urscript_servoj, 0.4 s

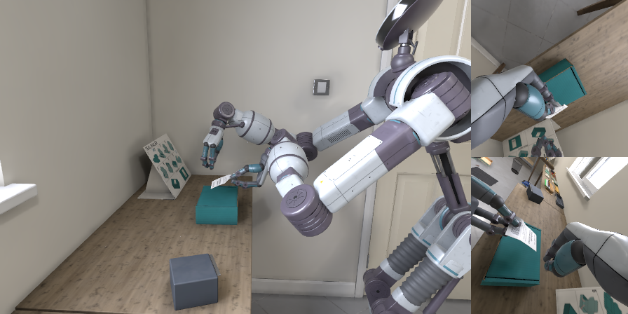R joints 71 24 -29 83 69 -86 -51, 817 -105 965, 14 3 -99, 16 99 5, 0, tips 21 50 152, 30 65 154, 6 65 154. L joints 69 18 -69 113 8 -105 -101, 690 -28 932, 96 20 -18, 18 4 98, 0, tips 22 -48 152, 30 -64 154, 6 -64 154. Torso joints 479. Base. Camera 424 1212 1333, 20 -95 -24, -98 -21 1
servoj([1.2450, 0.4126, -0.5117, 1.4520, 1.2096, -1.4995, -0.8944]) # right
rq_move(255) # right
set_thumb([0.021, 0.050, 0.152]) # right
set_index([0.030, 0.065, 0.154]) # right
set_middle([0.006, 0.065, 0.154]) # right
servoj([1.2080, 0.3151, -1.2038, 1.9727, 0.1350, -1.8272, -1.7581]) # left
rq_move(255) # left
set_thumb([0.022, -0.048, 0.152]) # left
set_index([0.030, -0.064, 0.154]) # left
set_middle([0.006, -0.064, 0.154]) # left
set_torso([0.479])
set_base([0.000, 0.000, 0.0000])

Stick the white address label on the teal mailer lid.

set_thumb([0.022, 0.053, 0.152]) # right
set_index([0.030, 0.062, 0.154]) # right
servoj([1.2137, 0.2752, -1.2183, 1.9292, 0.1262, -1.8064, -1.7566]) # left
set_thumb([0.023, -0.055, 0.150]) # left
set_index([0.030, -0.059, 0.152]) # left
set_middle([0.006, -0.061, 0.153]) # left
set_base([0.000, 0.000, 0.0001])
